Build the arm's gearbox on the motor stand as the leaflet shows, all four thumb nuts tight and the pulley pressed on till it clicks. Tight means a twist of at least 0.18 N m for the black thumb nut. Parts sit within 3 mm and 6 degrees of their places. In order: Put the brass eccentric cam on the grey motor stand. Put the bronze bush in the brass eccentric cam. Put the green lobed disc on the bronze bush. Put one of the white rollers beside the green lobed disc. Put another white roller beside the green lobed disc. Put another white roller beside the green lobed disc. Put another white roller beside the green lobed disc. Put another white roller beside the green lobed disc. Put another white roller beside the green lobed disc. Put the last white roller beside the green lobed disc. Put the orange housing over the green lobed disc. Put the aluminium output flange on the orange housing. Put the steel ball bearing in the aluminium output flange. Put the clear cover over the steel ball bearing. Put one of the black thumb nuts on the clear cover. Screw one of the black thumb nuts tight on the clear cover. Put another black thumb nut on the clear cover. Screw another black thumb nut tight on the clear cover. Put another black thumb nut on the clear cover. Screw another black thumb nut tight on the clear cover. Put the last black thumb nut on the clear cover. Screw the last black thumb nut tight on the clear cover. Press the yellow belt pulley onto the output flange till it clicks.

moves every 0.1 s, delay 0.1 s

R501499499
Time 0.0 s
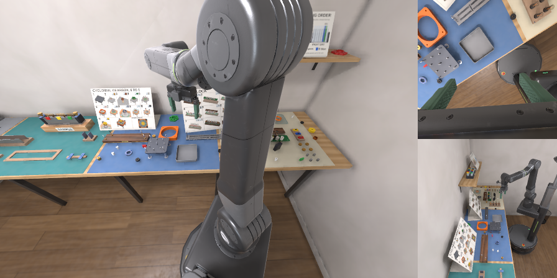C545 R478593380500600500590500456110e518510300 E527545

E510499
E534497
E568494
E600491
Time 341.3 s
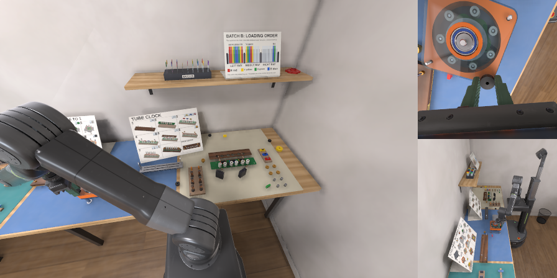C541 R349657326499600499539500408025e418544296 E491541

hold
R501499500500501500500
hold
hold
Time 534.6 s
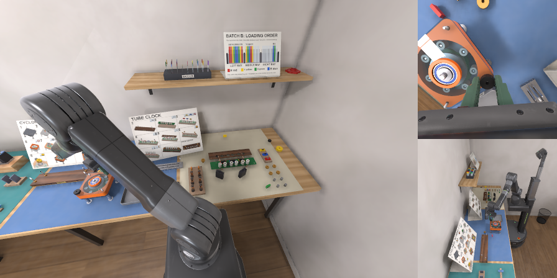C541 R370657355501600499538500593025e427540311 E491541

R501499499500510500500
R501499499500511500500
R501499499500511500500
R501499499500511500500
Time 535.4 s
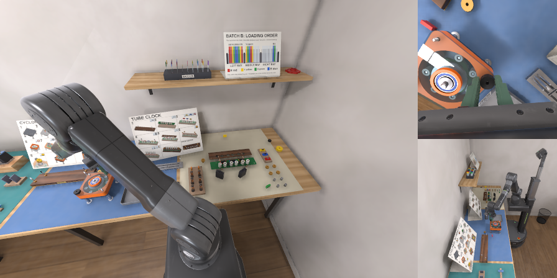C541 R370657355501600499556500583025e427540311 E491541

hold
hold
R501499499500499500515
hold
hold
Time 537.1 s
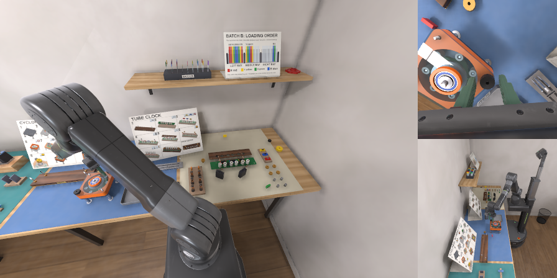C541 R370657355502600499555500583039e427540311 E491541

R501486500
R504478499500500501500
R509475498501500501500
R523480497501501501500
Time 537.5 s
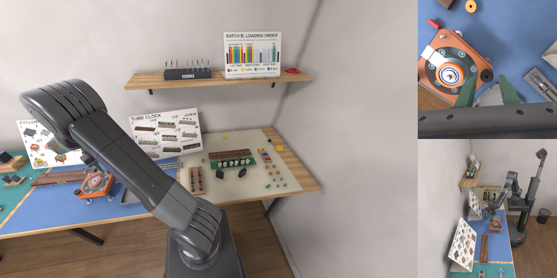C541 R372649355500600499555500583039e432535309 E491541

R536488496
R543495496
R544499496500501500500
R544500497
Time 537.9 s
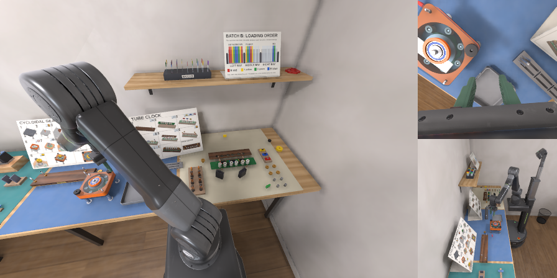C541 R389646354499600500556501583039e443527307 E491541

R544500497500501500500
R544501497
R544501496500501500500
R544501496
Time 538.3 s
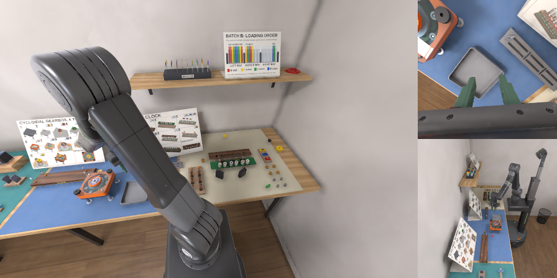C541 R408647353499600500558501582039e453522306 E491541

R543501496500501499500
R544501497500501499500
R545501497500501500500
R546502496500501500500
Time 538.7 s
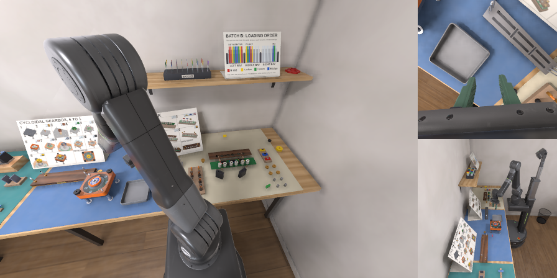C541 R427648351499600500559501581039e463517304 E491541

R545504496
R542510497500501499500
R538518498
R533526499
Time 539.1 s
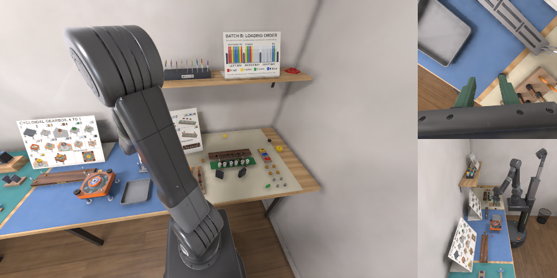C541 R445652350499600499560501580039e468516305 E491541

R529531500
R523529500
R518524499
R514518500
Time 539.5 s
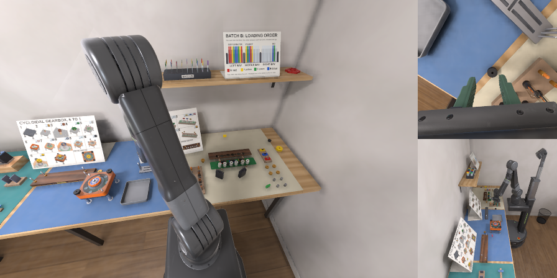C541 R455665350499600499560501580039e464521315 E491541

R510512500
R506506500
hold
hold
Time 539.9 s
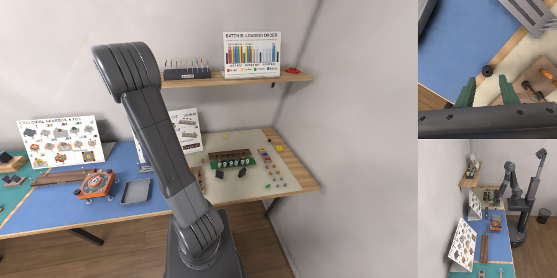C541 R458668350499600500560501580039e463522319 E491541

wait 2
R500502500
R500505500
R500509500
R501511499
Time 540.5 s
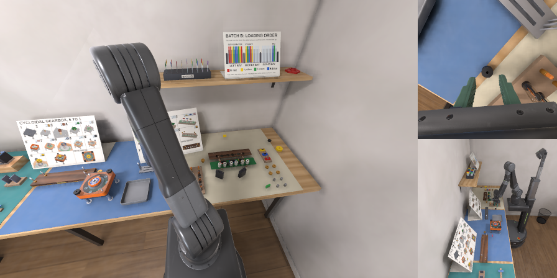C541 R458670350500600500560501580039e461524321 E491541

R501514499
R501517499
R501516499
R501513499
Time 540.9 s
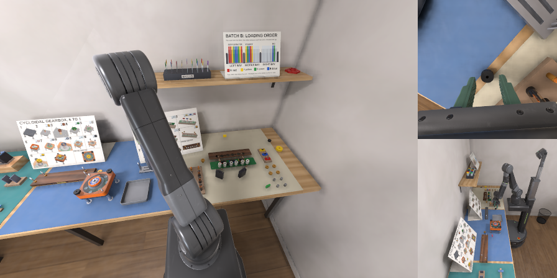C541 R458677350500600499560501580039e456529328 E491541

R500509499
R500506499
R501503499
hold
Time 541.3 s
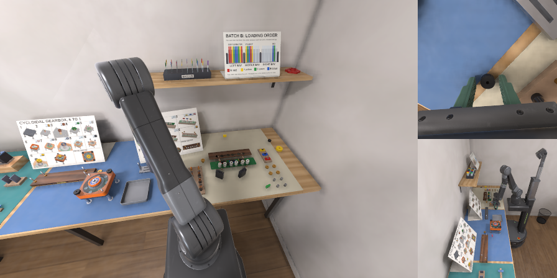C541 R458681350500600499560501580039e453532330 E491541

hold
R500500500
R500500500500500500461
hold
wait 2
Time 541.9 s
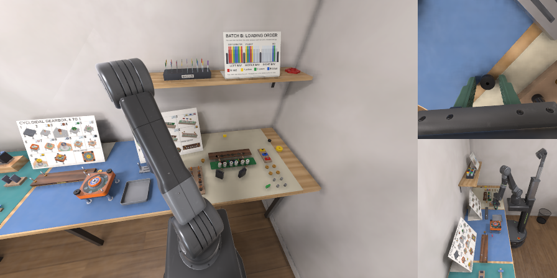C541 R458681350500600499560501580039e453532330 E491541

hold
hold
hold
hold
R501493499
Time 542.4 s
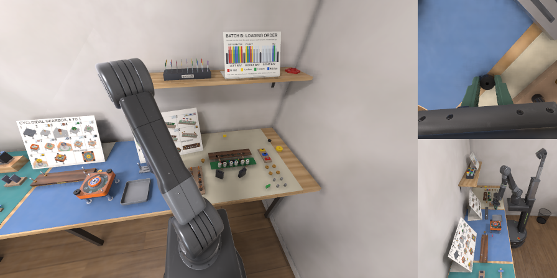C541 R458681350500600499560501580025e453532330 E491541

R501485499
R501477499
R499471499
R490467498
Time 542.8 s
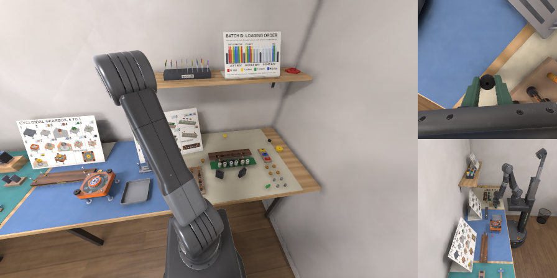C541 R458672350500600500560501580025e460524322 E491541

R480466498
R471469498
R464473498
R462476498
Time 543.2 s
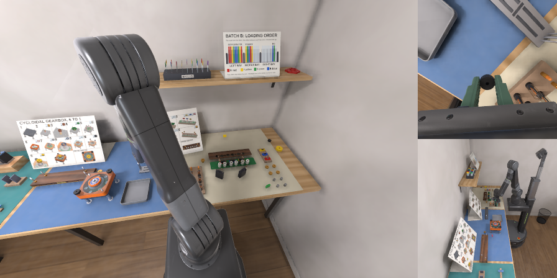C541 R445658349500600500560500580025e464518309 E491541

R462476498
R462476498
R462477497
R459483498
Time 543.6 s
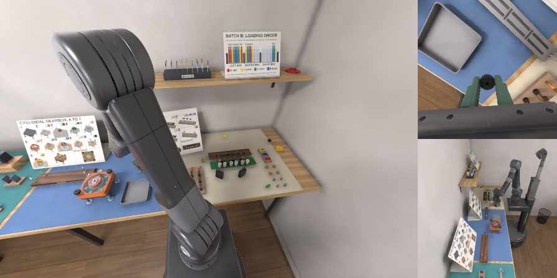C541 R429648348500600500560500580025e464517302 E491541

R457489500
R455495502
R455499503
R455500503
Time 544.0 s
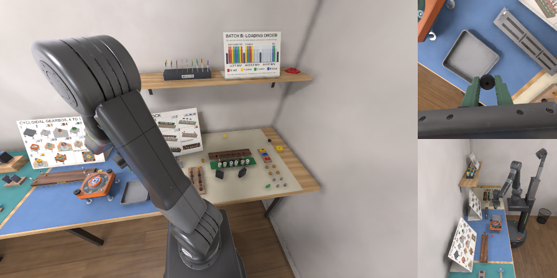C541 R409645349500600499560500580025e455520303 E491541

R456499503
R456499502
R457499501
R457500501
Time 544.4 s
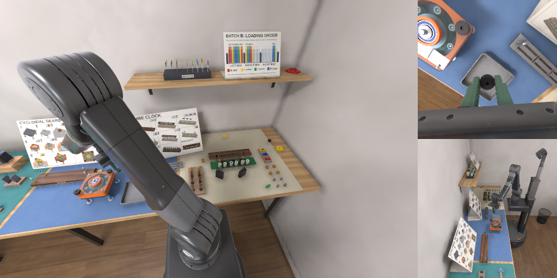C541 R389645350500600499560500580025e444526305 E491541

R456501501
R455501501
R455500502
R456500503
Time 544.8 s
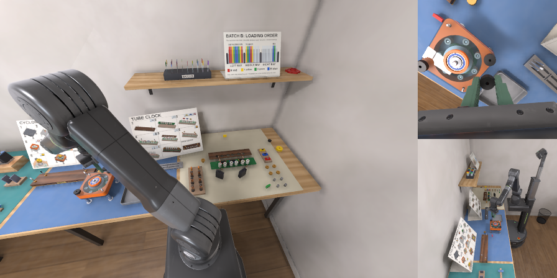C541 R369645350500600499560500580025e432534306 E491541

R456500503
R456500502
R459502501
R471511501
